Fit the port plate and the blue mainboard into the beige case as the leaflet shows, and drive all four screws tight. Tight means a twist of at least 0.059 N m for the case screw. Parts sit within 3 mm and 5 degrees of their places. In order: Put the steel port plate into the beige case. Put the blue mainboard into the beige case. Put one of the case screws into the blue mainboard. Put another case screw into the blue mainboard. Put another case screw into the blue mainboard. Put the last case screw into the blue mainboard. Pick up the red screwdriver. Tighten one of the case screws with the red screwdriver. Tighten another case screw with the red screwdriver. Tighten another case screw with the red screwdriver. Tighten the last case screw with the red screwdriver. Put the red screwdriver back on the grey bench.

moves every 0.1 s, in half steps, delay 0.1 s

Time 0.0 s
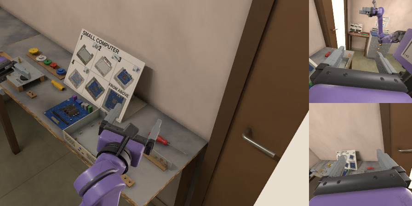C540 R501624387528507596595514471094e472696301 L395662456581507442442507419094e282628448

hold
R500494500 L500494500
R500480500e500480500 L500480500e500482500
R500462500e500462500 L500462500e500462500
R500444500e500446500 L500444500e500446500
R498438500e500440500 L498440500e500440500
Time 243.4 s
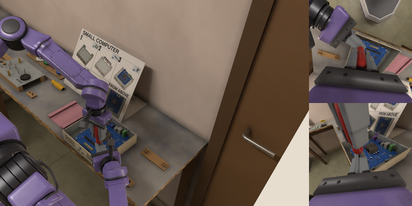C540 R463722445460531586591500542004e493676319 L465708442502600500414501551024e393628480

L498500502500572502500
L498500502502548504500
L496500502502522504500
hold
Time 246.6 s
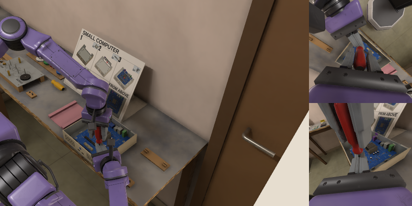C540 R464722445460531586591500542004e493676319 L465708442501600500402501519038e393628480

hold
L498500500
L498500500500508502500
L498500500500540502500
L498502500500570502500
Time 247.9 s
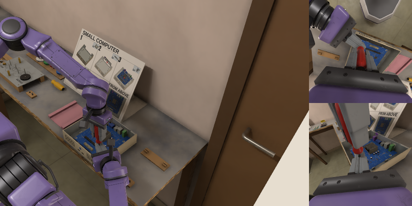C540 R463722445460531586591500542004e493676319 L465708443501600499416501554024e393628480

L496500500502574502500
hold
hold
hold
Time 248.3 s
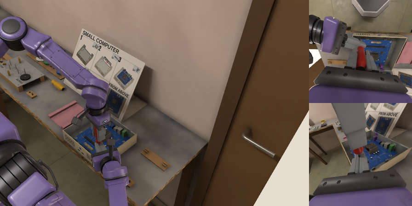C540 R463722445460531586591500542004e493676319 L465708442502600500436501577024e393628480

hold
hold
R502500500500500500532
hold
hold
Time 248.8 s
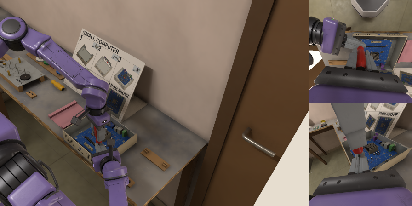C540 R463722445460531586591500542010e493676319 L465708442501600500437501578024e393628480

L500500500
hold
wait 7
L500496500
L500492500
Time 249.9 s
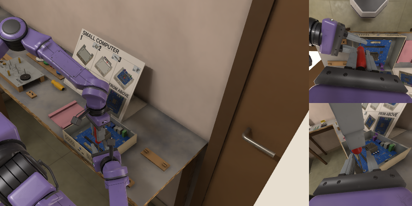C540 R464722445460531586591500542036e493676319 L465708442500600500437500578024e394628480

L500486500
L500482500500492500500
L500482502500454500500
L498486504500410500500e496488498
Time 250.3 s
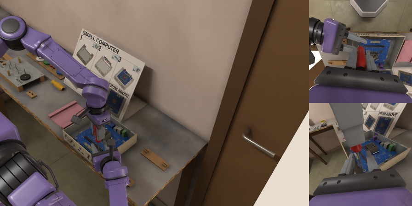C540 R464722445460531586591500542036e493676319 L465706442500600500436500576024e393628480

L497490506500372500500e496490500
L497492506500354500500e496490500
L498492504500348500500e496492502
L498492504500346500500e496494502
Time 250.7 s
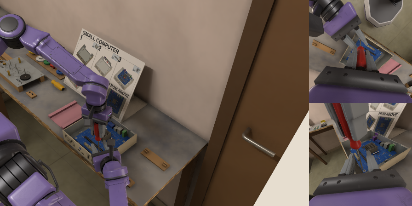C540 R464722445460531586591500542036e493676319 L464704443500600500403500523024e393626480

L498492502500346500500e496492500
L498492502500344500500
L496494500500344500500
L496496498500344500500
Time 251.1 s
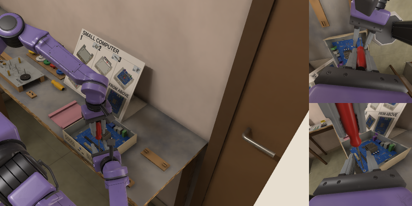C540 R464722445460531586591500542036e493676319 L464703444500600500424500435024e392625480

L496498496500344500500
L499498494500344500500
L499500494500344502500
L501500494500352502500
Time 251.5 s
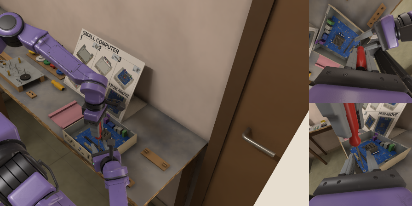C540 R464722445460531586591500542036e493676319 L464703443501600500486500401024e392624480

L500500496500392502500
L500498498500436500500
hold
hold
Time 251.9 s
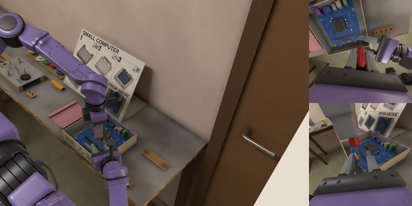C540 R464722445460531586591500542036e493676319 L464703442500600500542500409024e392625479

hold
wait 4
L502508498500502500500
L506516497502504500500
L506520497
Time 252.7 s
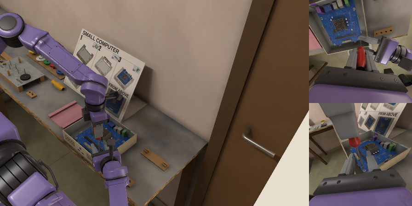C540 R464722445460531586591500542036e493676319 L464704442500600500543500410024e393625479

L504520498500504500500
L502516500500502500500
L500514500
L500510500
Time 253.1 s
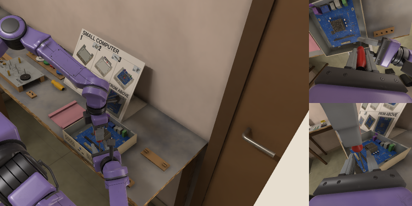C540 R464722445460531586591500542036e493676319 L465706442500600500542500409024e394626479

hold
hold
hold
L500502500
L498500502
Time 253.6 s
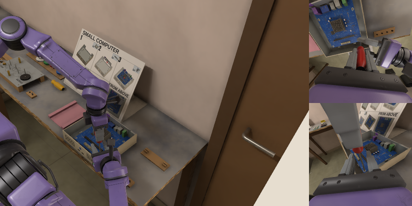C540 R464722445460531586591500542036e493676319 L465707442500600501542501409024e394627479

L496500504
L495500506
L495500508
L498500502
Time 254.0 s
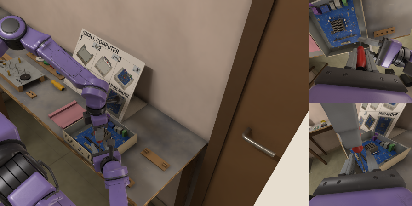C540 R464722445460531586591500542036e493676319 L464707442500600500542500409024e393627479

L500500496
L505500492
L505500490
L503500494
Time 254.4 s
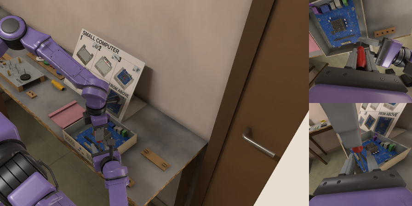C540 R464722445460531586591500542036e493676319 L465707442500600501542501409024e394627479

L496500502
L493500507
R500500500 L493502509
L498504504
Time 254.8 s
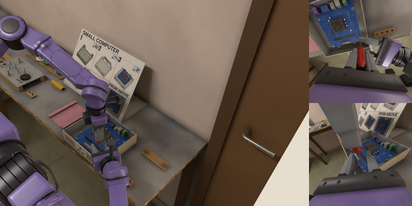C540 R464722445460531586591500542036e493676319 L464707442500600500542500409024e393627479

L502506500
hold
L502506498
hold
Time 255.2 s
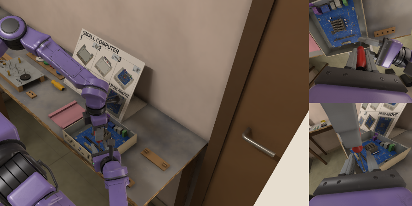C540 R464722445460531586591500542036e493676319 L464707442500600501542501409024e394627479

hold
L502504500
L502500500
L500500500
L496500498
L494500497
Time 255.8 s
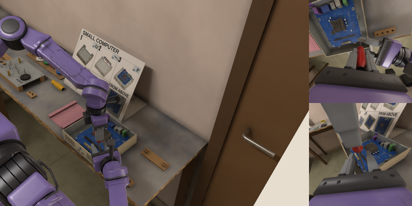C540 R464722445460531586591500542036e493676319 L464707442499600501542501409024e394627479

L494500495
L498500498
L504500500
L508500503
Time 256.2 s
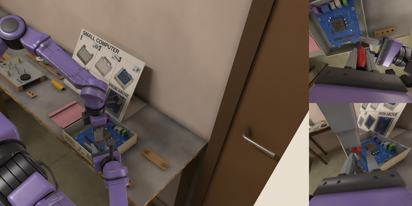C540 R464722445460531586591500542036e493676319 L464707442500600501542501409024e393627479

L510500505
L504500502
L498500498
L492500495
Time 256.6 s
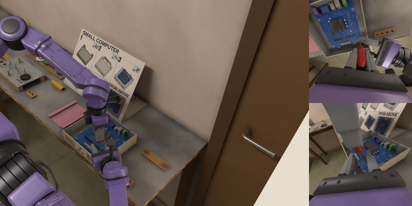C540 R464722445460531586591500542036e493676319 L465707442500600500542500409024e394627479

L491500493
L496500496
L502500500
L508500505
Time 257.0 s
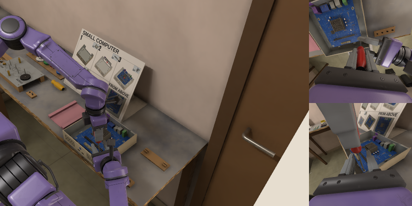C540 R464722445460531586591500542036e493676319 L464707442500600501542500409024e393627479

L510500505
L504504502
L498506500
L496506500
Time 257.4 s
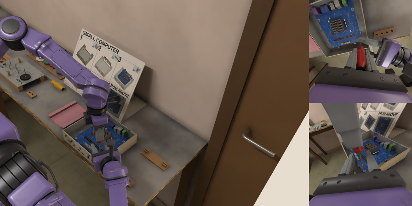C540 R464722445460531586591500542036e493676319 L465707442500600500542500409024e394627479

hold
hold
hold
L498502500
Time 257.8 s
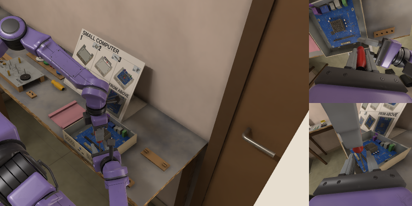C540 R464722445460531586591500542036e493676319 L465707442500600500542500409024e394627479

L498498500500496502500
L498498500500472502500e500494496
L498498498500442502500
L500498498500420500500
L502498498500414500500
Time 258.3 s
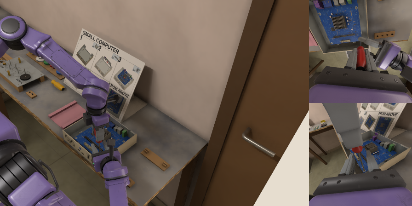C540 R464722445460531586591500542036e493676319 L465707442499600500556500417024e394627479

L502500498500434500500
L502502498500460500500
L500502500
L500502504
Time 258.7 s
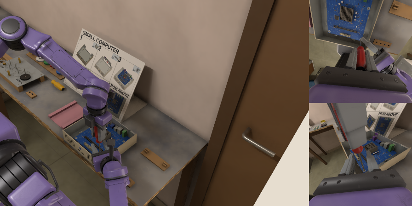C540 R464722445460531586591500542036e493676319 L465707442500600500581500441024e394627478

L497500506
L497500508
L498500502
L500500496
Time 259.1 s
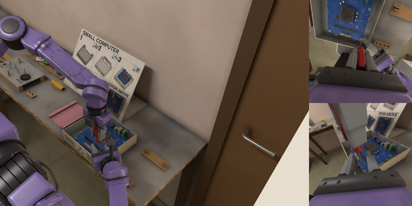C540 R464722445460531586591500542036e493676319 L465707442500600500581500442024e394627479

L503500490
L505500490
L503500494
L498500502
